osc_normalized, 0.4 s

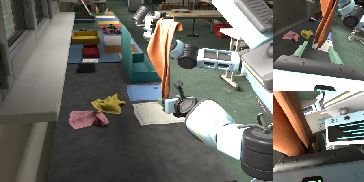R 480 -77 510, -66 75 -8, -75 -66 1, 4. L 493 15 250, 35 -91 -23, -93 -36 -1, 70. Base. Camera 553 1015 710, 6 -92 -40, -100 -7 2

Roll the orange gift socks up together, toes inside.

[0.000, 0.000, 0.000, 0.000, 0.000, 0.000, 1.00, 0.005, -0.003, 0.002, 0.000, 0.000, 0.000, -0.27, 0.000, 0.000, 0.000]
